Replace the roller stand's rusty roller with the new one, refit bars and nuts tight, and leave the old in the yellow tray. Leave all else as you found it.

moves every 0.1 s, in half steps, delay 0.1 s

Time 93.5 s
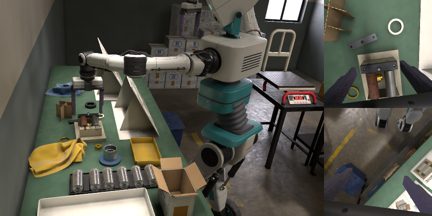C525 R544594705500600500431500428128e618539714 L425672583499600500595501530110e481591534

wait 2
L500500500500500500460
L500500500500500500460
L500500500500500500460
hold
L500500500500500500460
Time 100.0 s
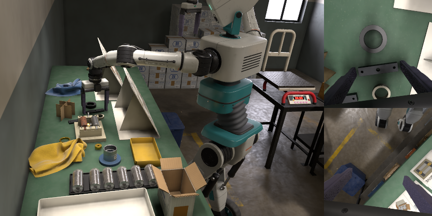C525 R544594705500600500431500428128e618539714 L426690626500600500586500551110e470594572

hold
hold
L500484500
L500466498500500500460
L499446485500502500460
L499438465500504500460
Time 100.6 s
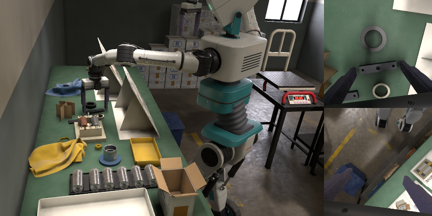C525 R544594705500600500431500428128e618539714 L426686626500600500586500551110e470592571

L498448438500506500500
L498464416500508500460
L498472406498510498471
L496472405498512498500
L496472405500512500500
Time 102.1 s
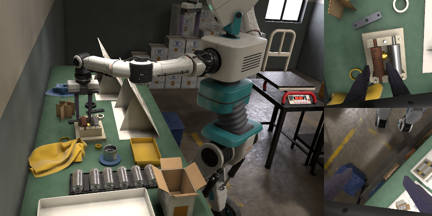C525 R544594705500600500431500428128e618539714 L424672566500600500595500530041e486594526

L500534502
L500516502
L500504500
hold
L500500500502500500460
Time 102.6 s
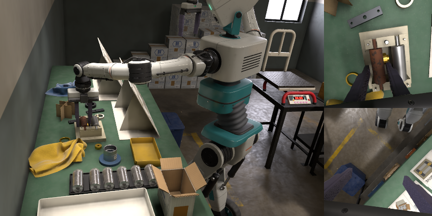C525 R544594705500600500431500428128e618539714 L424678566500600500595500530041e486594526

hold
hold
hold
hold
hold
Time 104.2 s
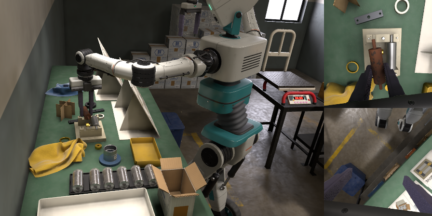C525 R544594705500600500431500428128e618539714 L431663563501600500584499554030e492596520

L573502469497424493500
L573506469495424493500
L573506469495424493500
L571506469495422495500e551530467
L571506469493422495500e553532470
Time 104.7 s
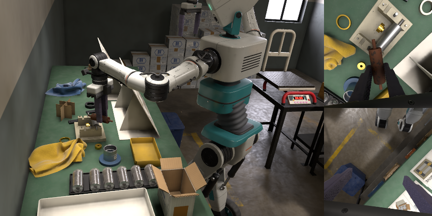C525 R544594705500600500431500428128e618539714 L449664555507600499535499594030e502602511

L573506471493424495500e552518472
L573508469493424495500e557500470
L573506469491424494500e557480470
L571504469491424494500e558478473
L571506469489424494500e560484477
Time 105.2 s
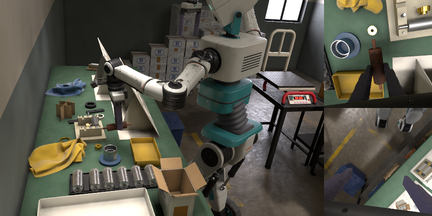C525 R544594705500600500431500428128e618539714 L470667546512599498457507590030e521604501

L571506471489424494500e561480479
L571506469487424495500
L571504469487426495500
L569504471487428495500e563472488
L562504473487434495500
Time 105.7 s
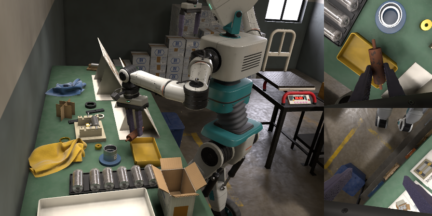C525 R544594705500600500431500428128e618539714 L490669538518598498410517540030e539599497

L549502479489450496500
L531500486493466497500
L516500493496482497500
hold
L500498500498500500500
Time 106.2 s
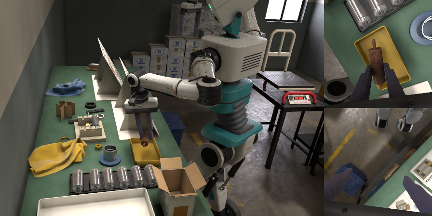C525 R544594705500600500431500428128e618539714 L497670535521598498403521512030e546596496

hold
hold
L500510500
L500528502
L500542502e496508499
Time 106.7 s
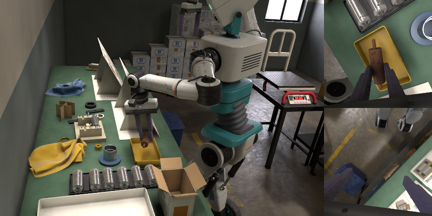C525 R544594705500600500431500428128e618539714 L497672535521598497403521512030e546596496

L500550502e492512500
Re500500498 L500550502e490512500
L500544500
L500532500
L500518500
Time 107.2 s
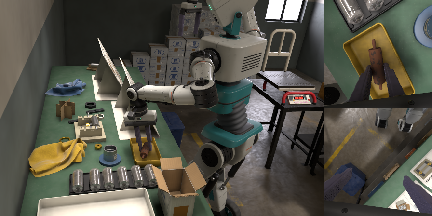C525 R544594705500600500431500428128e618539714 L497686535521598497403521512030e542598496

L500506500
hold
hold
L500500502500500500517
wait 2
L500500500
hold
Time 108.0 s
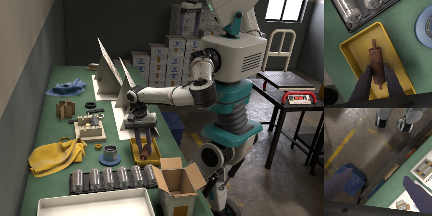C525 R544594705500600500431500428128e618539714 L497687535521598497403521512035e542598496

hold
hold
hold
L500482500
L500458500
L502432500e516492499
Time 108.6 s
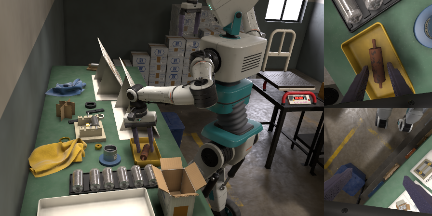C525 R544594705500600500431500428128e618539714 L497683535521598497403521512047e543597496

L495414503502504500494e512498500
L471418515504514499500e475498501
L443434530509524496500e430486505
L421464542512534492500e399476515
L409490549516540493500e387486525
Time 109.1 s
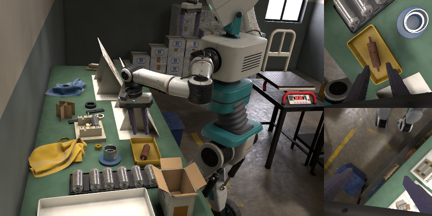C525 R544594705500600500431500428128e618539714 L486665540523597499407522529041e532594498

L404502553517542495500e388506533
L404504553517542497500
L405504551517540497500
L405504549517540497500
L403502550516540499500
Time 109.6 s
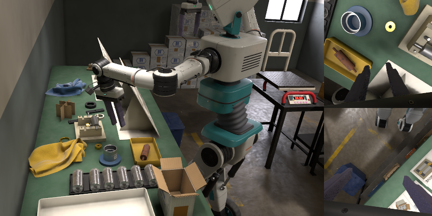C525 R544594705500600500431500428128e618539714 L460666554529596505426518565041e504595510

L403502550518540500500
L405504551518540500500
L405504549518540501500
L410504546518538501500e431502592
L417504541516534501500e440500598
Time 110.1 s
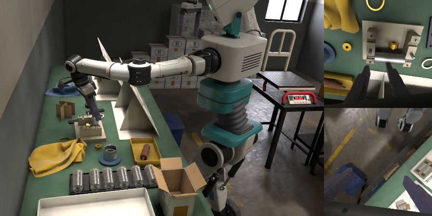C525 R544594705500600500431500428128e618539714 L435666568534594511456506590041e481596532

L442514527512524502500
L471526513506512503500
L490522500
hold
hold
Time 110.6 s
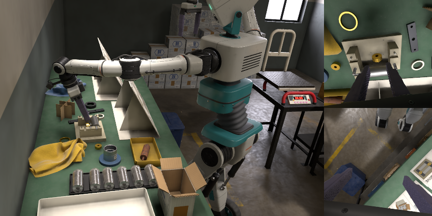C525 R544594705500600500431500428128e618539714 L427670571534593512467500594041e476598544

hold
L500506498506500503497
L503514496511498504500
L503526496515498505500
L502534498515498507500
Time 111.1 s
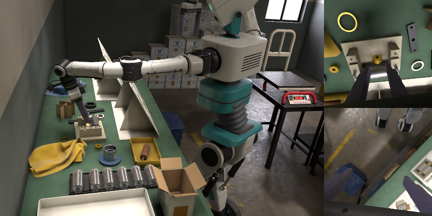C525 R544594705500600500431500428128e618539714 L427673571531593519466493594038e478599539

L502540500509498504500
L499542504
L497536506502500500500
L499526504
L500514500
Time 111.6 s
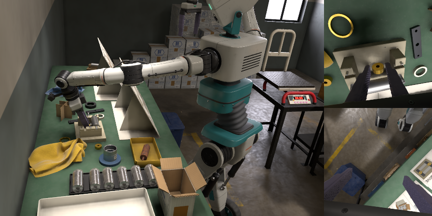C525 R544594705500600500431500428128e618539714 L427683572530593523466488593038e478602539

hold
hold
L498502500500500500463
hold
hold
hold
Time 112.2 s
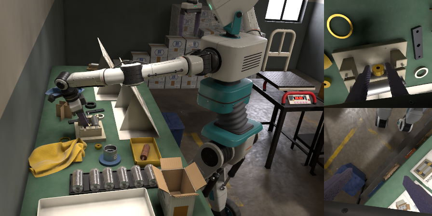C525 R545594705500600500431500428128e618539714 L427683572530593523465488593038e478602540

L500502500
hold
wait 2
L500488500
L500472500
L500456500
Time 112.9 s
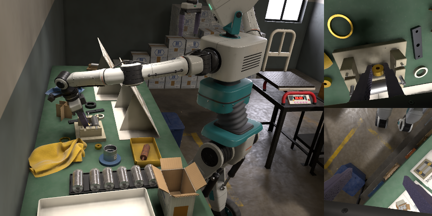C525 R544594705500600500431500428128e618539714 L427682572530593523466487593028e478601539

L502444500
L502422500500504500500
L505410497504512501500
L516426489514534503500
L528456481522556504500
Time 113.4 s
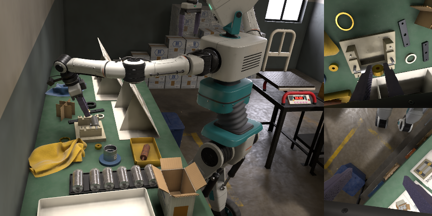C525 R545594705500600500431500428128e618539714 L429661571530592524478483596028e480596534

L533482478527566505500
L533496478529566506500
L535506478531566506500
L535510478533566508500
L533512478533564508500
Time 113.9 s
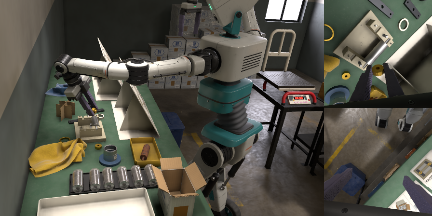C525 R544594705500600500431500428128e618539714 L438660565540588527538458582028e484596529

L533512478535564509500
L532512480537564509500
L533510478537562511500
L533510478538562512500
L533510478541562510500
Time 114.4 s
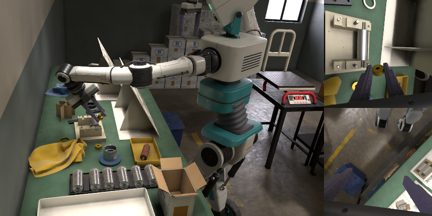C525 R544594705500600500431500428128e618539714 L446663559547583529575445536028e487597525

L533512478541560510500
L531512478540558512500
L533510478542558512500
L533510478544558513500
L533510478546558513500
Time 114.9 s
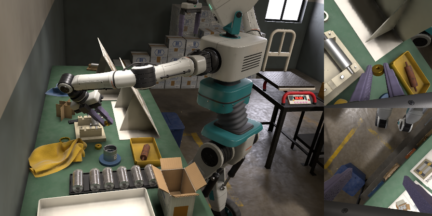C525 R544594705500600500431500428128e618539714 L456667553556576532582456462028e490597521

L533510478546556513500
L533512478546554513500
L531518478546552513500
L526536481541544510500
L521554486533534508500
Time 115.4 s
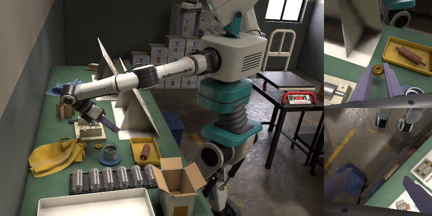C525 R544594705500600500431500428128e618539714 L464671547563570534558488419028e491597520

L512554492519520506500
L503542496
L500524500
hold
hold
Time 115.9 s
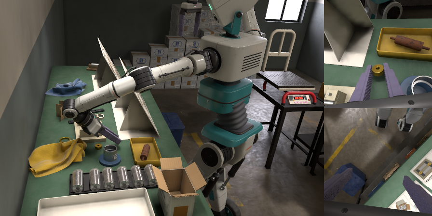C525 R544594705500600500431500428128e618539714 L466681546565568535547500412028e488600523

hold
L500514500
L500528500
L500530500
L498522500
L500512500
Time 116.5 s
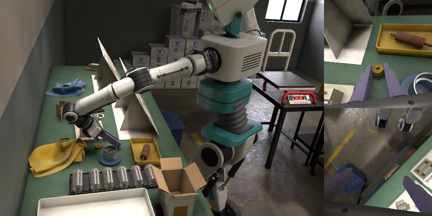C525 R544594705500600500431500428128e618539714 L466686546565568535547500412028e487603526

hold
hold
hold
L500500500500500500515
hold
hold
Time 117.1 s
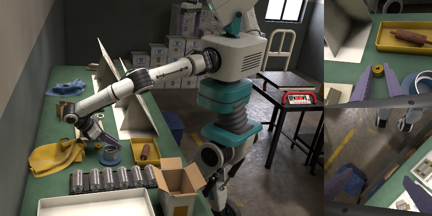C525 R544594705500600500431500428128e618539714 L466687546565568535547500412028e487603526

hold
hold
hold
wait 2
L498484500499500504500
L496466501497500506507
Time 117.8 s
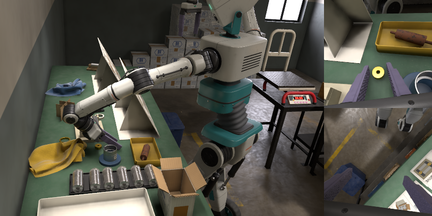C525 R544594705500600500431500428128e618539714 L466687546565568534547500412043e487603526

L485450505493500513500
L471440515490500520500
L455434524486500528500
L446432528484500531510
L441428531484500531500
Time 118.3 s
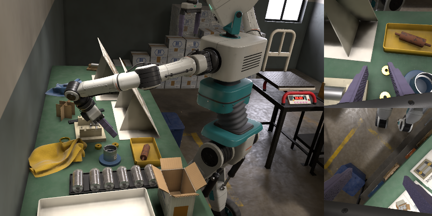C525 R544594705500600500431500428128e618539714 L458672550551582527547500412059e493595518

L441426531484500529500
L443424530487498524500
L445424530488498520500
L447422530490498518500
L450424529490498518500
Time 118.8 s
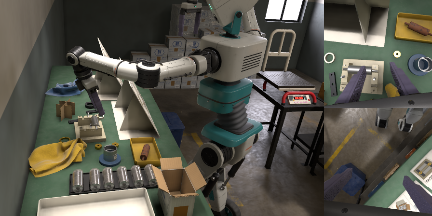C525 R544594705500600500431500428128e618539714 L442651558529595515548499412060e493594518

L457434524491498517500
L463444521493500513500
Re500500500 L466450520494500511500e475490532
L470454519494500511500e480480529
Re500498502 L473456515494500509500e485472524
